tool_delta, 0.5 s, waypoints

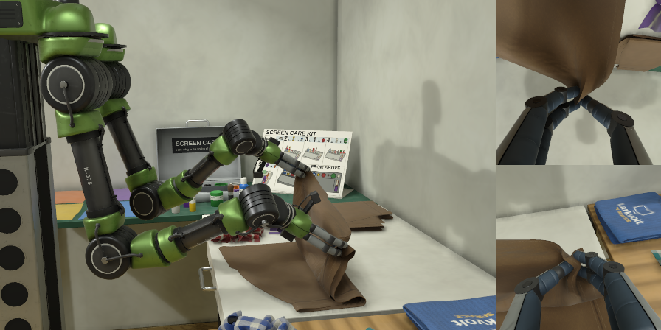R 202 404 1198, 84 54 3, 4 0 -100, 0, tips 0 -14 144, 12 1 147, -12 1 145. L 154 285 1541, 85 51 12, -14 0 99, 0, tips 0 8 145, 12 -6 145, -12 -3 147. Base. Camera 1326, 0 17 99, 100 2 0

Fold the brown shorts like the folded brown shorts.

R529498517494532502500t500529484i500474483m500478486 L471499517500466500501t500468479i500522487m500528484 B500500500
